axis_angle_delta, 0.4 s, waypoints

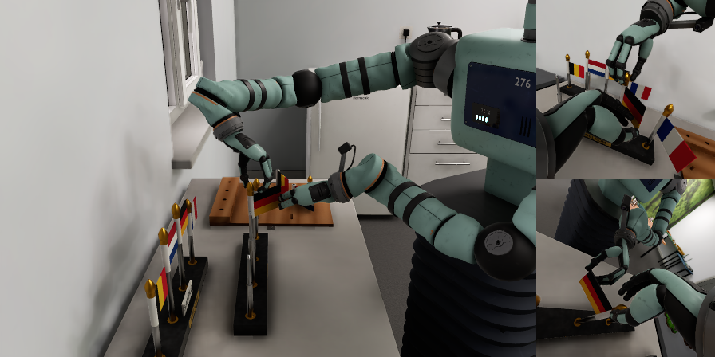R 511 -231 203, 0 0 -100, -54 84 0, 26, tips 13 20 105, 20 58 105, 5 59 105. L 432 -232 152, 17 -83 -53, -98 -20 0, 13, tips 13 -27 104, 18 -53 106, 4 -52 105. Base. Camera 841 601 589, -37 -85 -38, -92 40 -1

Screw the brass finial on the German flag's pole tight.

right position: 0.0 0.0 0.1; rotation: -0.01 0.01 1.00 13.0; gripper: 2.5; thumb: 0.0 0.0 0.0; index: 0.0 0.0 0.1; middle: 0.0 0.0 -0.1
left position: -0.1 0.0 0.1; rotation: 0.55 0.18 0.81 0.5; gripper: 1.4; thumb: 0.0 0.0 0.0; index: 0.0 0.1 0.0; middle: 0.0 0.0 0.0
base: 0.0 0.0 0.1
